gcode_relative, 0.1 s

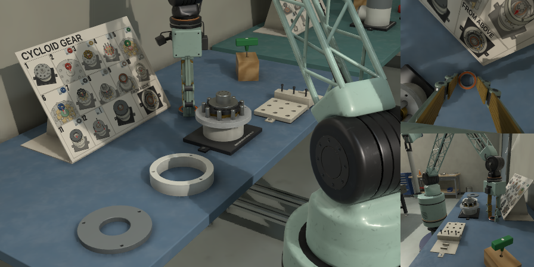R -139 -767 27, 0 0 -100, -53 -85 0, 61. Base. Camera 691 471 653, -52 -73 -44, -81 58 -2

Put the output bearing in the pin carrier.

G91 G1 X0.1 Y0.2 Z1.0 A0.0 B0.0 C0.0 S51.3
